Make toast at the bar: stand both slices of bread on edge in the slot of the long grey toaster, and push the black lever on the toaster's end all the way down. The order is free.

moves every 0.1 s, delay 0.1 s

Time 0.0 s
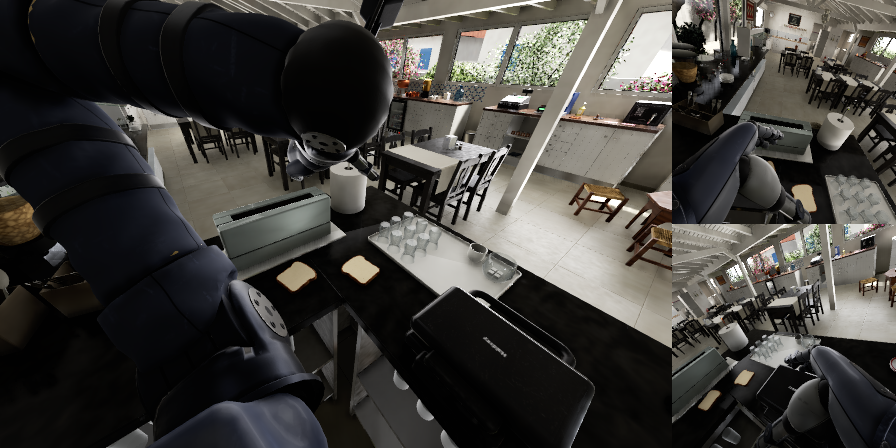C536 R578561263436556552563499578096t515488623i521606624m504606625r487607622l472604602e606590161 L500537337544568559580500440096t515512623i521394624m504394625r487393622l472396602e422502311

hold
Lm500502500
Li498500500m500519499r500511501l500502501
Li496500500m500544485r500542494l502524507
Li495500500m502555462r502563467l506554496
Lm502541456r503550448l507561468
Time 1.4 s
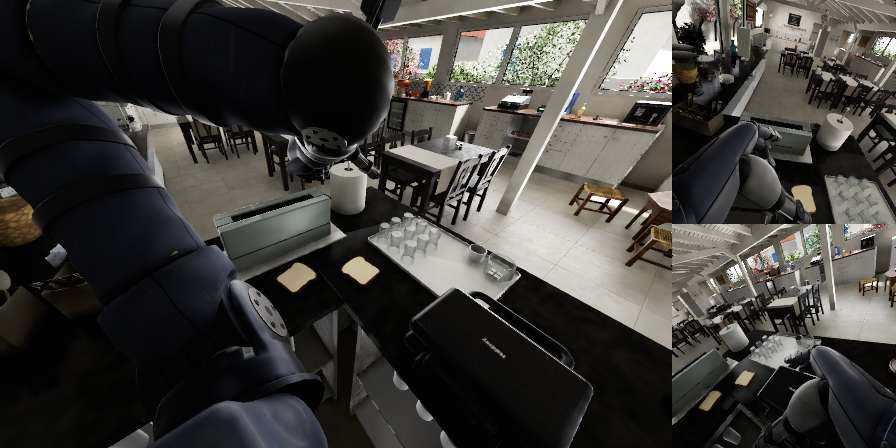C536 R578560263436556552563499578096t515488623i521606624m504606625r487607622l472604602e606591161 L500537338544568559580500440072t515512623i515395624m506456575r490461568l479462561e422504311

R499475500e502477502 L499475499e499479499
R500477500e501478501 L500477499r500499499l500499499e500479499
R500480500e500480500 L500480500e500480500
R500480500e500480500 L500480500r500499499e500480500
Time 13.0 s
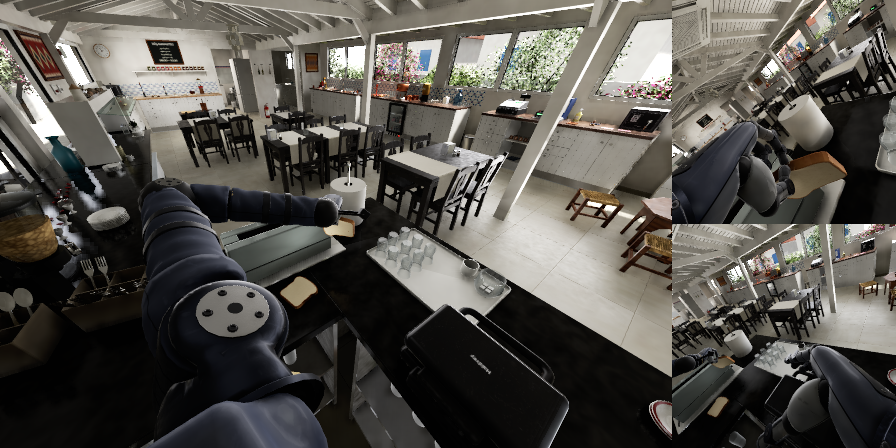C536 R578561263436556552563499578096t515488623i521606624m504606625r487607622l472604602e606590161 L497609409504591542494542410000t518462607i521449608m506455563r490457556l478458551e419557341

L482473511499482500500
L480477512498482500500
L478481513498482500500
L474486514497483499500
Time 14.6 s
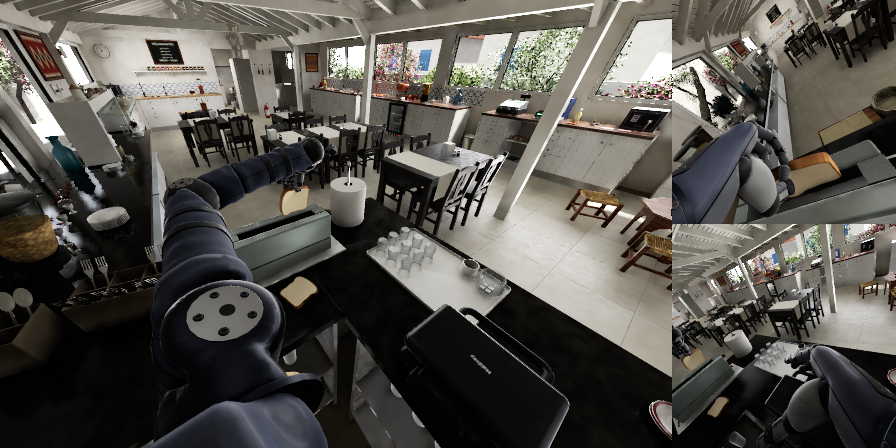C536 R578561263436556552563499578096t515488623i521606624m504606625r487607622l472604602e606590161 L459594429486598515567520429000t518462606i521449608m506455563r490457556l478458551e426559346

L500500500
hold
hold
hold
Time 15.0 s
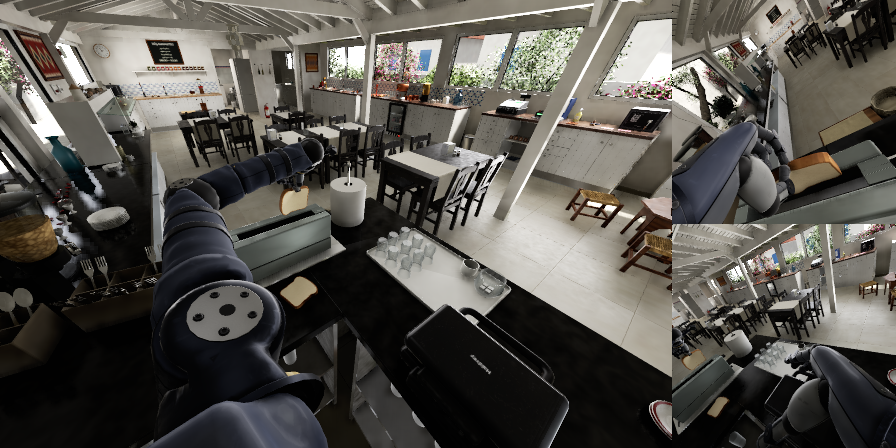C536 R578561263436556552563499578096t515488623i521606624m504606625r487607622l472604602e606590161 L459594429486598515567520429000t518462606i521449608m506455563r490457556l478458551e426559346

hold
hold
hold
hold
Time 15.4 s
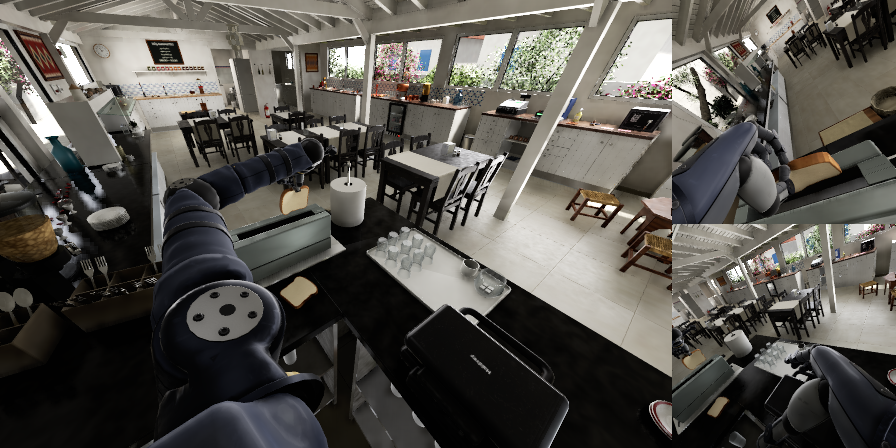C536 R578561263436556552563499578096t515488623i521606624m504606625r487607622l472604602e606590161 L459594429486598515567520429000t518462606i521449608m506455563r490457556l478458551e426559346

hold
hold
hold
hold
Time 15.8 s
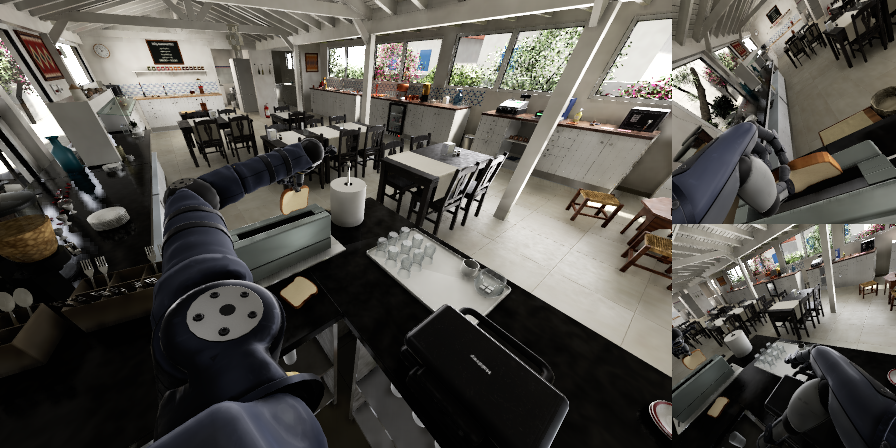C536 R578561263436556552563499578096t515488623i521606624m504606625r487607622l472604602e606590161 L459594429486598515567520429000t518462606i521449608m506455563r490457556l478458551e426559346

hold
hold
hold
hold
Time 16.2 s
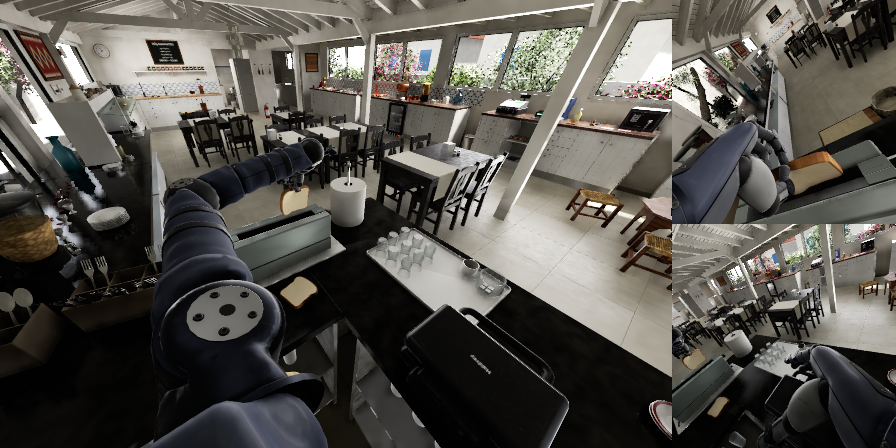C536 R578561263436556552563499578096t515488623i521606624m504606625r487607622l472604602e606590161 L459594429486598515567520429000t518462606i521449608m506455563r490457556l478458551e426559346

hold
hold
hold
L500502499
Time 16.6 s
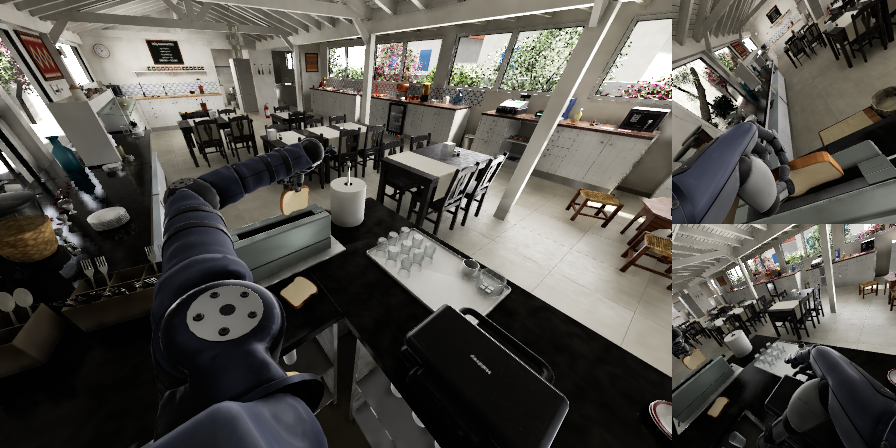C536 R578561263436556552563499578096t515488623i521606624m504606625r487607622l472604602e606590161 L459594429486598515567520429000t518462606i521449608m506455563r490457556l478458551e426559346

L500506499500501500500
L499511499500503500500
L498515499499504500500
L498518499498504499500
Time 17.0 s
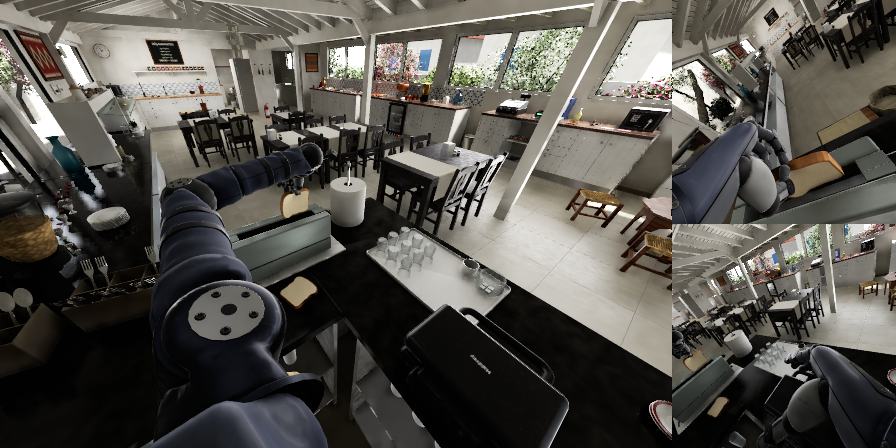C536 R578561263436556552563499578096t515488623i521606624m504606625r487607622l472604602e606590161 L459598429486598515565520427000t518462606i521449608m506455563r490457556l478458551e425559345

L498519500497503498500
L499519501496501497500
L499520502496500497500
L500520501496500497500
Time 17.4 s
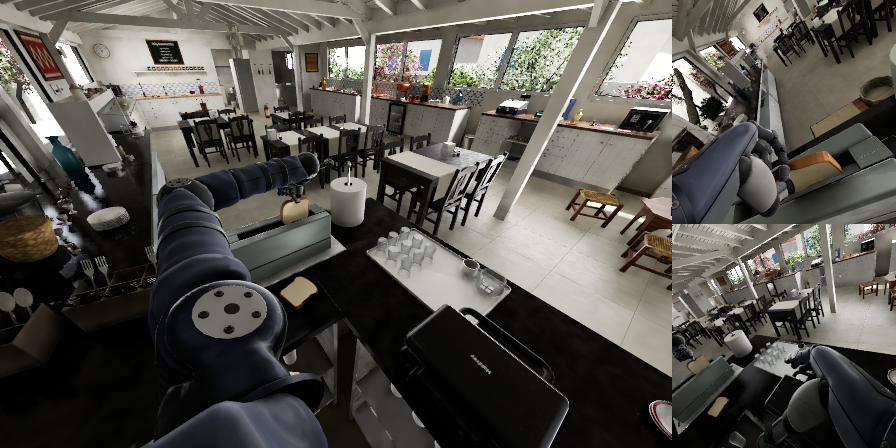C536 R578561263436556552563499578096t515488623i521606624m504606625r487607622l472604602e606590161 L458607429490599510563514424000t518462606i521449608m506455563r490457556l478458551e424559345

L500518501496500497500
L499515501
L499512500499500499500
L499507499
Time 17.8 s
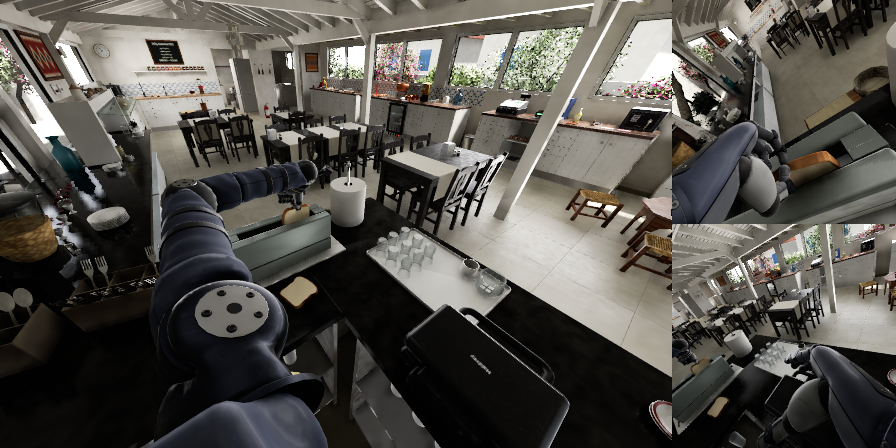C536 R578561263436556552563499578096t515488623i521606624m504606625r487607622l472604602e606590161 L458614429493600506564509423000t518462606i521449608m506455563r490457556l478458551e425559345

L500504499i500507496
Lt500497498i499502497m500500503r500501502l500501501
Lt500505501i497493499m500501506r500501503l501502505
Lt500509500i496487500m500501510r500502508l501503506
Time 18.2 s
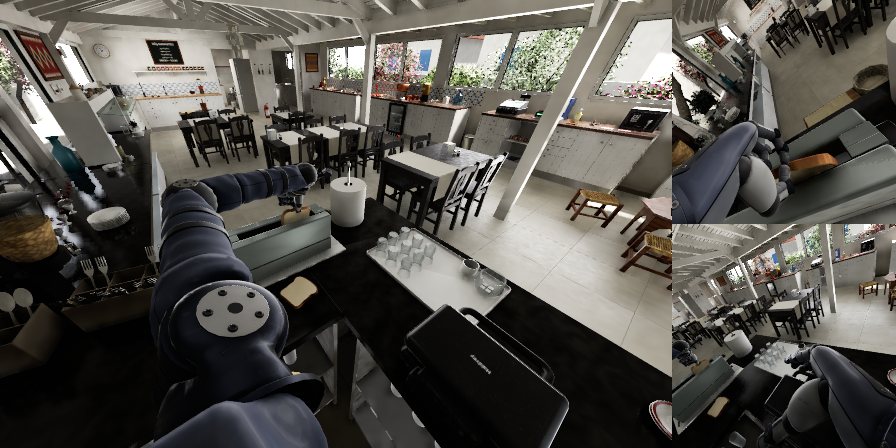C536 R578561263436556552563499578096t515488623i521606624m504606625r487607622l472604602e606590161 L458616429494600506564509423000t518462606i521448608m506456564r490457557l478459552e425559345

Lt500510501i497486500m500501508r500501505l501502506
Li498491500m500500506
Lt500502500m500500502r500500502
Ll500500502
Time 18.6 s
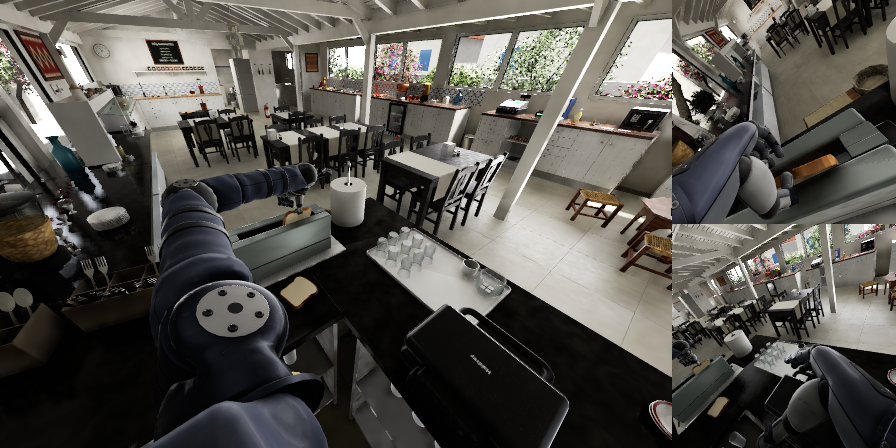C536 R578561263436556552563499578096t515488623i521606624m504606625r487607622l472604602e606590161 L458616429494600506564509423012t518472607i517434608m506457574r490459563l479461558e425559345

Lr500500502
hold
Lr500501501
Lr500501501
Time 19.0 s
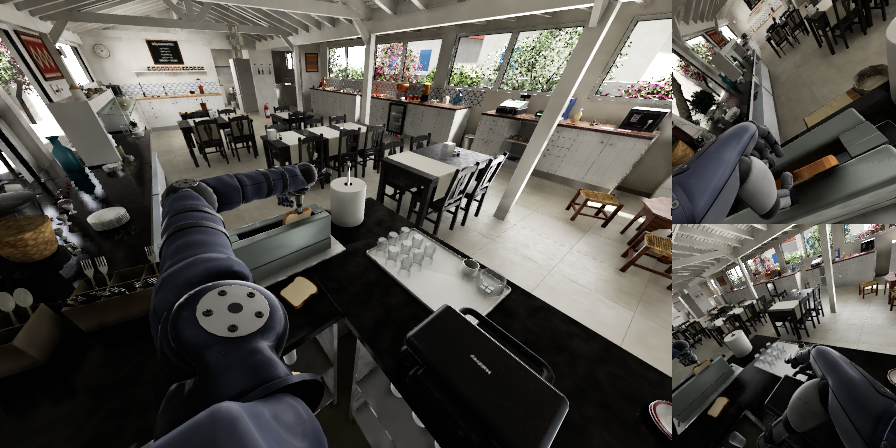C536 R578561263436556552563499578096t515488623i521606624m504606625r487607622l472604602e606590161 L458616429493600506564509423012t518472607i517434608m506457574r490459565l479461560e425559345

hold
hold
L501498499
L502495497
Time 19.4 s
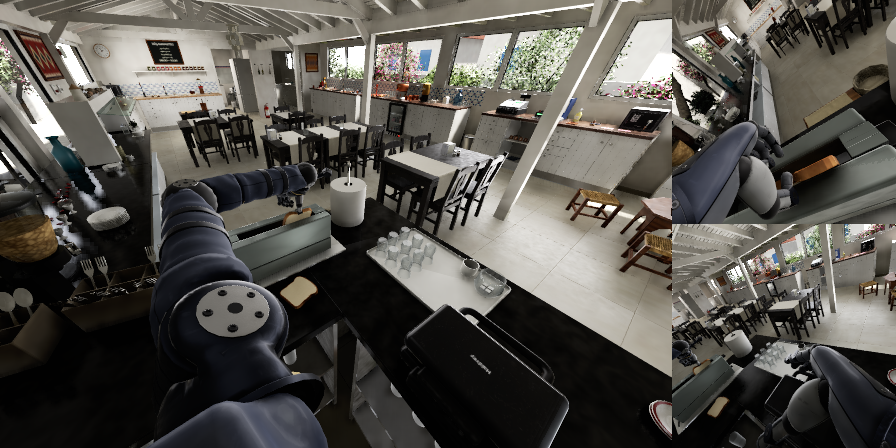C536 R578561263436556552563499578096t515488623i521606624m504606625r487607622l472604602e606590161 L458616429493600506564509423012t518472607i517434608m506457574r490460566l479461560e425559345

L504492493
L506491487
L508492480
L510495473500499500500
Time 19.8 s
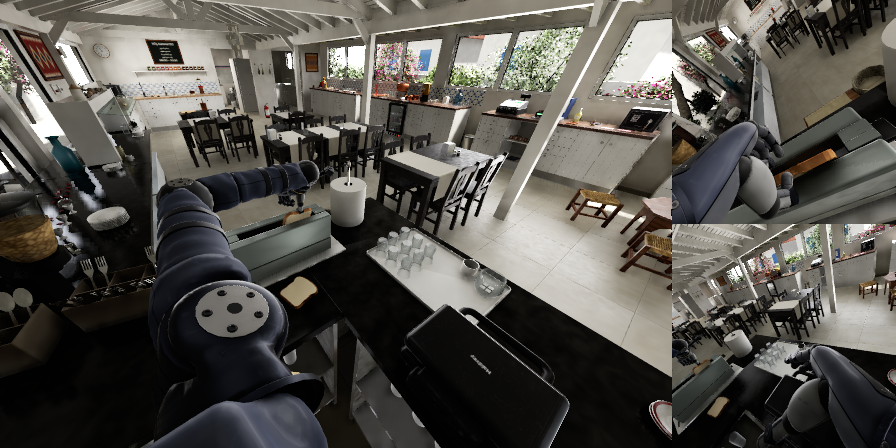C536 R578561263436556552563499578096t515488623i521606624m504606625r487607622l472604602e606590161 L460613425493600506564509424012t518472607i517434608m506457574r490460566l479461560e424559344

L512501466501499501500
L513508460501498501500e491499494
L513515458501498501500
L513521459501498502500
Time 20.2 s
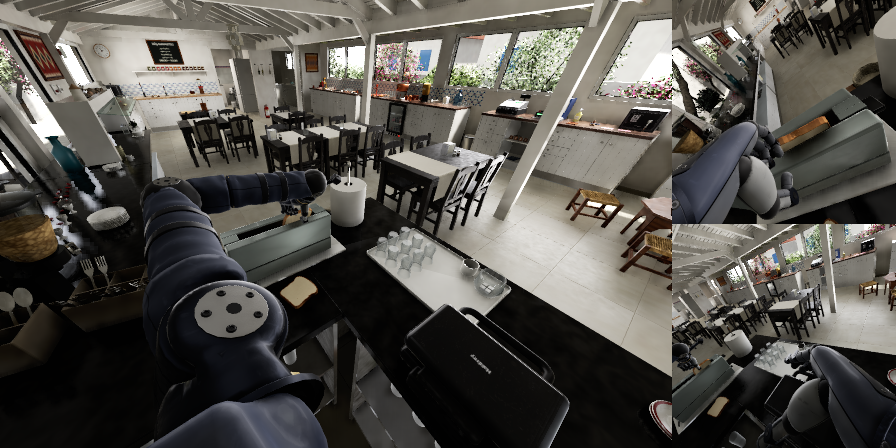C536 R578560263436556552563499578096t515488623i521606624m504606625r487607622l472604602e606590161 L466614409492599508565511425012t518472607i517434608m506457574r490460566l479461560e420556342

L511528461501497502500
L511532465502497502500
L510537468502497503500
L508541471502497503500
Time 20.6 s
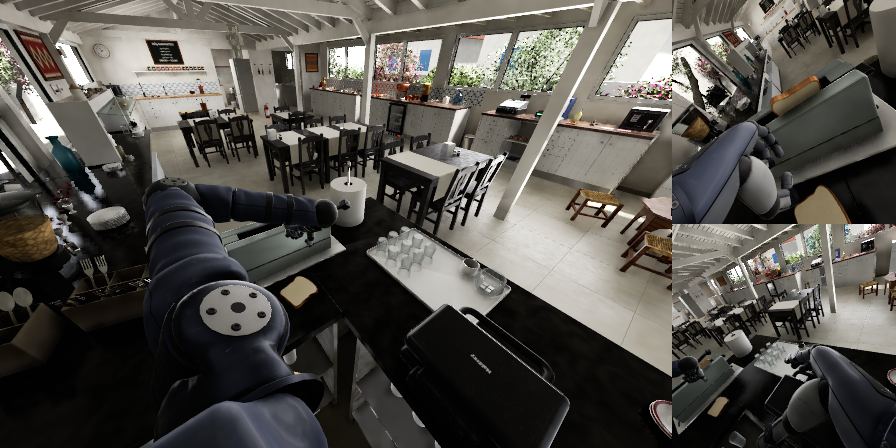C536 R578560263436556552563499578096t515488623i521606624m504606625r487607622l472604602e606590161 L470626393489599511568516428012t518472607i517434608m506457574r490460566l479461560e420557342

L507542472503496503500
L508542472503496503500
L508540473503497503500e524518514
L507537475503497502500
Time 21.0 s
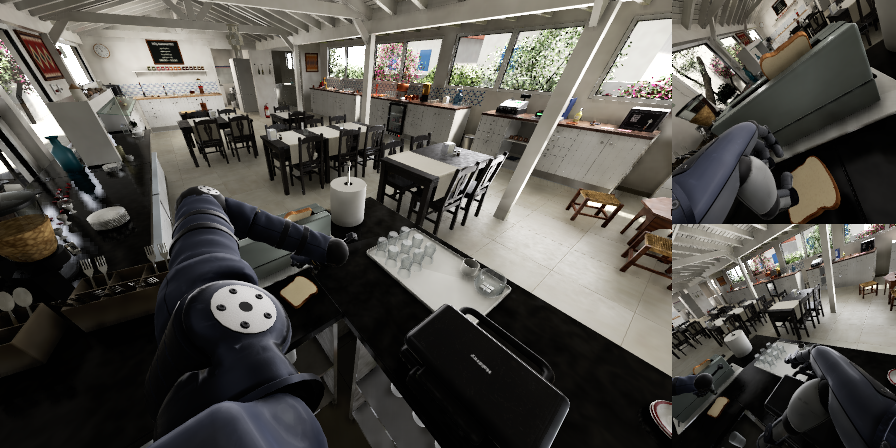C536 R578560263436556552563499578096t515488623i521606624m504606625r487607622l472604602e606590161 L473645380483597515571523433012t518472607i517434608m506457574r490460566l479461560e429564347

L506531480502497502500
L504526483501498502500
L503517488501499501500
L501510492501499501500
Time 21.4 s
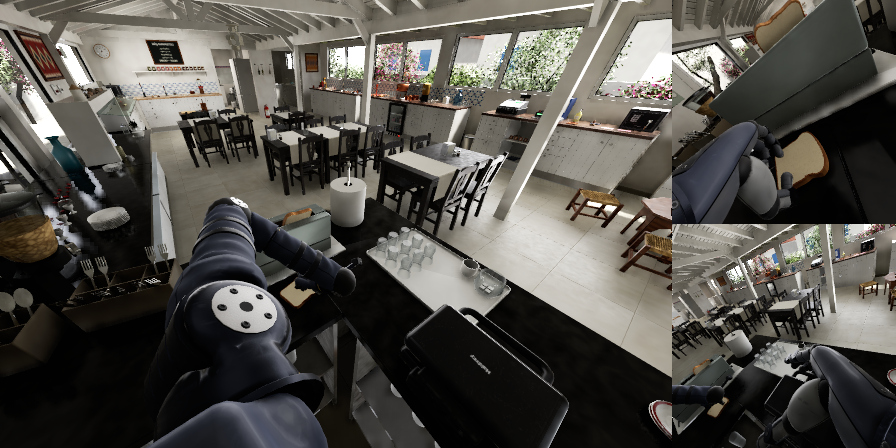C536 R578561263436556552563499578096t515488623i521606624m504606625r487607622l472604602e606590161 L475659372480596518572527436012t518472607i517434608m506457574r490460566l479461560e438573351

L500505496
hold
hold
hold
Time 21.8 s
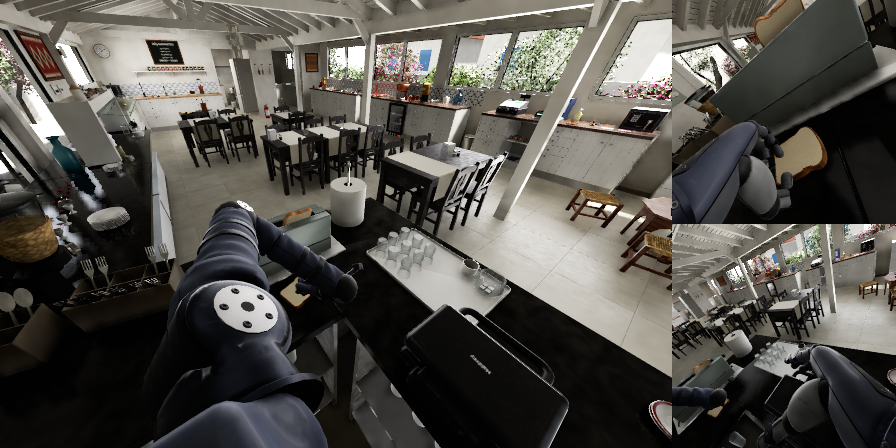C536 R578561263436556552563499578096t515488623i521606624m504606625r487607622l472604602e606590161 L476661370479596518573528437012t518472607i517434608m506457574r490460566l479461560e441575352

L499503501499500499500
L497508503
L495515504498500498500
L493520505497500497500
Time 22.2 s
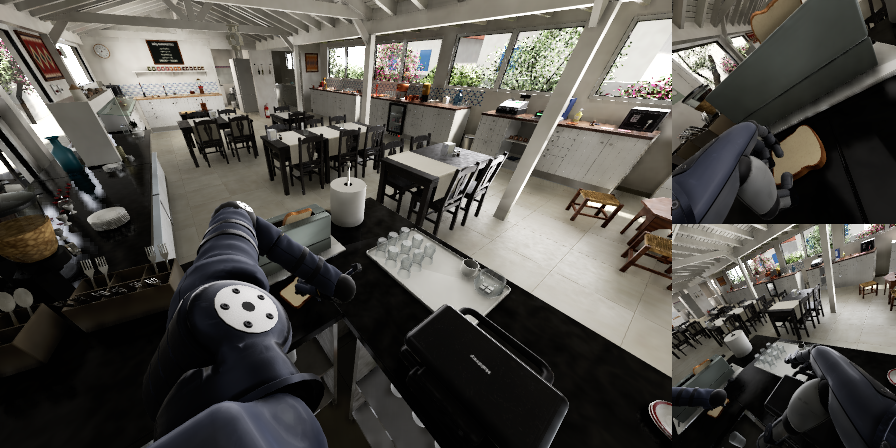C536 R578561263436556552563499578096t515488623i521606624m504606625r487607622l472604602e606590161 L475663371480596517573526437012t518472607i517434608m506457574r490460566l479461560e440575352

L492521505498499497500
L493520505498499497500
L495516504498500498500
L497511502499500499500
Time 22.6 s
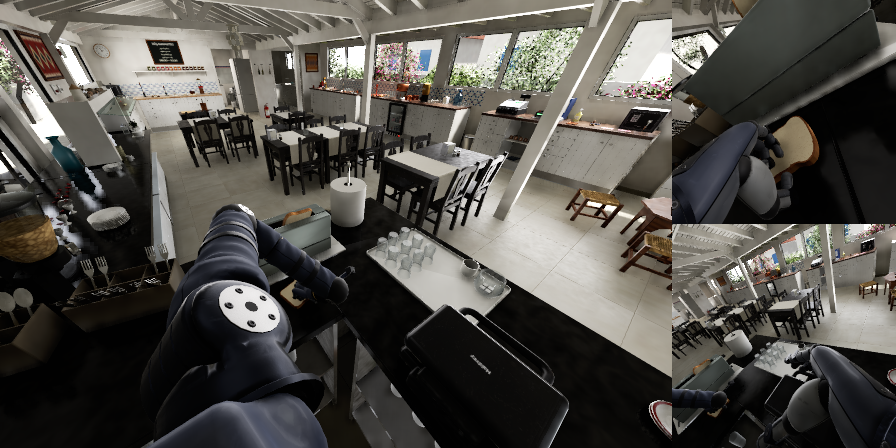C536 R578561263436556552563499578096t515488623i521606624m504606625r487607622l472604602e606590161 L472673373484598513575521437012t518472607i517434608m506457574r490460566l479461560e440577351

L499507501499500499500
L499504501t500496500i501504500
L499502500501500500500t500495500
L500501500502500501500i501504501
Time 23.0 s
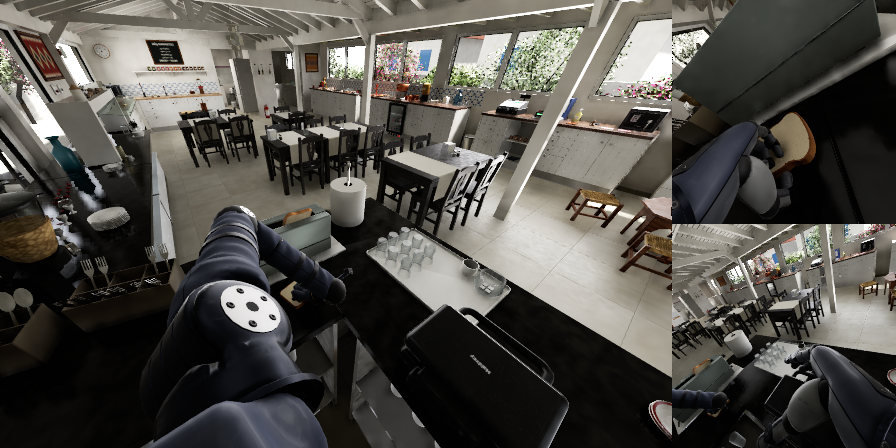C536 R578561263436556552563499578096t515488623i521606624m504606625r487607622l472604602e606590161 L471675374485598512575519436009t518470607i518436607m506457574r490460566l479461560e441578351

L500500500502500503500i500505501
L500500500502500503500i500505500
L500500500503500503500t500498500i500506500
L500500500503500503500t500497500i501506500
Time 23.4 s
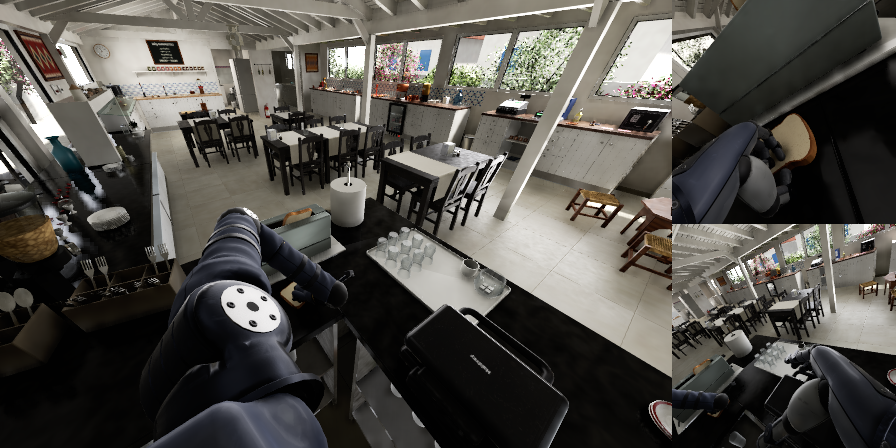C536 R578561263436556552563499578096t515488623i521606624m504606625r487607622l472604602e606590161 L471675374482597515574523437004t518467607i518440609m506457574r490460566l479461560e442579351

L500501500502500503500i501506500
L500501500502500502500t500497500i501506499
Lt500497499i501507498
Lt500496499
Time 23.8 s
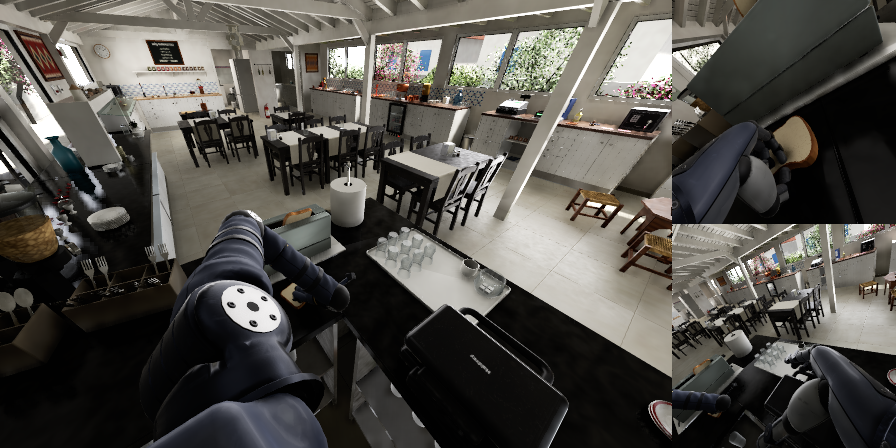C535 R578561263436556552563499578096t515488623i521606624m504606625r487607622l472604602e606590161 L471675374478596519573529438000t518465607i519445609m506457574r490460566l479461560e444581352

Li500501499
Lt500496499
Lt500495499
L500498500500500501500t500495499
L499495501t500495499
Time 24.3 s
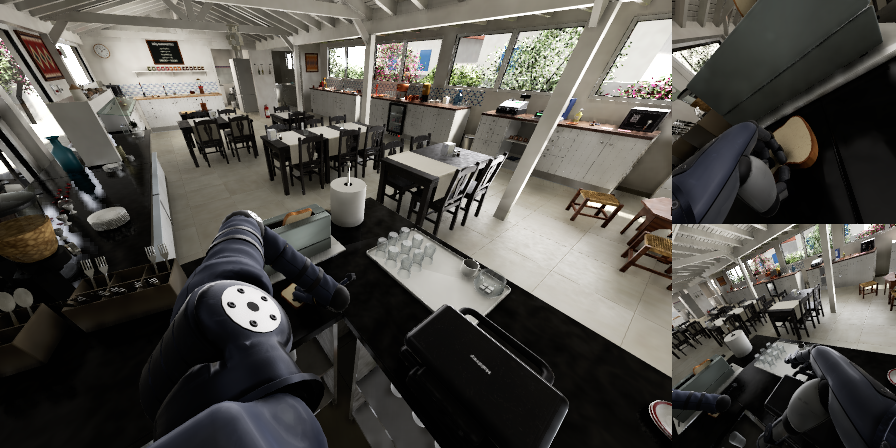C536 R578561263436556552563499578096t515488623i521606624m504606625r487607622l472604602e606590161 L471675374478596519573529438000t517463607i519446609m506457574r490460566l479461560e444581351

L498492502501500501500t500499499i500503499
L497488503t501496497i501505497m500500499r500500499l500500499
L495482504501500501500t501494496i501508495m500500497r500500497l501500497
L493478505501500501500t501493496m500500497
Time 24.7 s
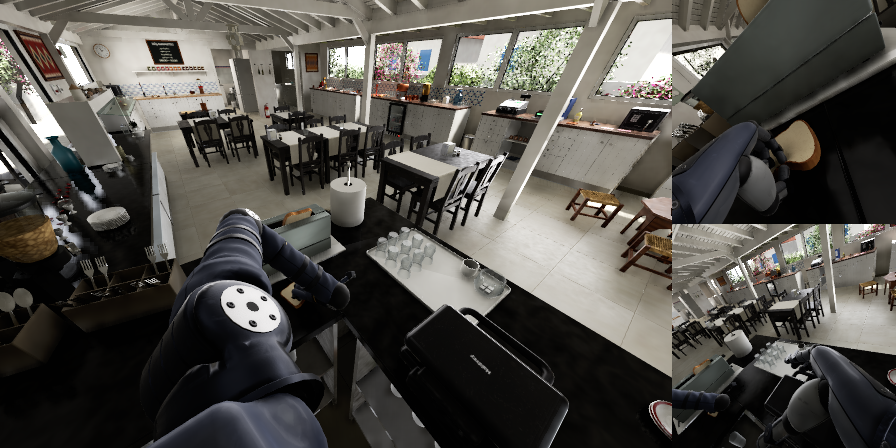C536 R578561263436556552563499578096t515488623i521606624m504606625r487607622l472604602e606590161 L470672375477595520573531438000t517461607i519446609m506457574r490460566l479461560e442579351

L491476507501500501500m500500497r500500497l501499497
L489475509m500500497r500500497l501499497
L486474512m500500497
L483473514m500500497r500500497l500500498
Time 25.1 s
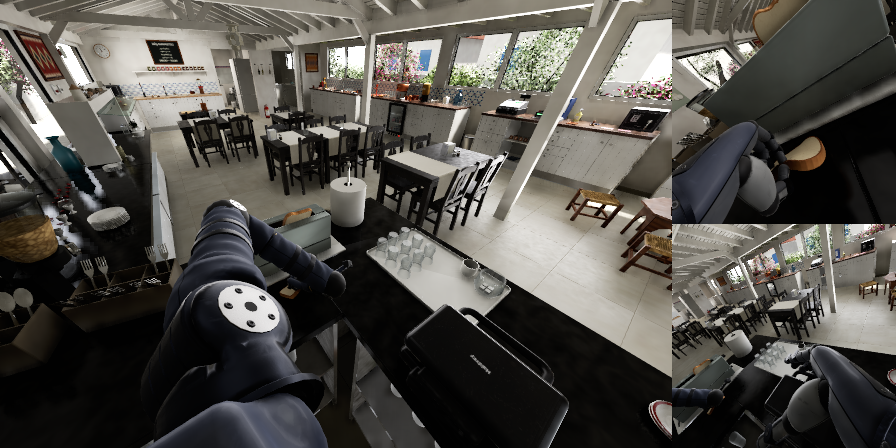C536 R578561263436556552563499578096t515488623i521606624m504606625r487607622l472604602e606590161 L466661378476595521572532439000t517461606i519446608m506457570r490460562l479460556e436572350

L483471514m500500497l500500498
L483469513m500500497r500499497l500500498
L484465510500501500500m500500497l500499498
L487460507501501501500
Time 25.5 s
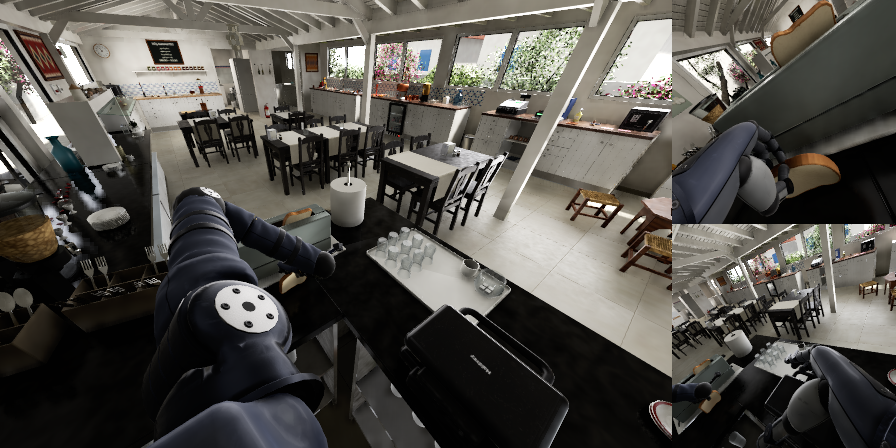C536 R578561263436556552563499578096t515488623i521606624m504606625r487607622l472604602e606590161 L459648384476595521572532439000t517461606i519446608m507457566r490460559l479460553e426563346

L490456505501501502500m500499498r499499499l500499499
L492453503501501502500r499499499l500499499e477487482
L493451502502502501500m500499499e478488480
L492452502502502501500r500499499l500499499
